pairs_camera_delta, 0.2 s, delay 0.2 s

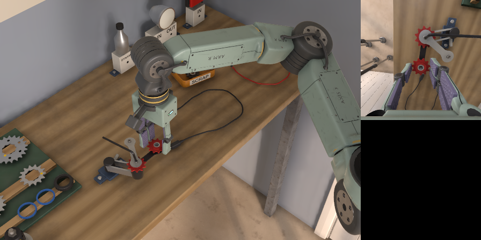R -56 51 1118, 0 69 72, -82 -42 40, 42. Camera 940, 0 -69 -72

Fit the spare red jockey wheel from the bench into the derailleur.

position x=+0 y=+3 z=+3 rotation rx=+0.0 ry=-0.1 rz=+0.1 grip=-10
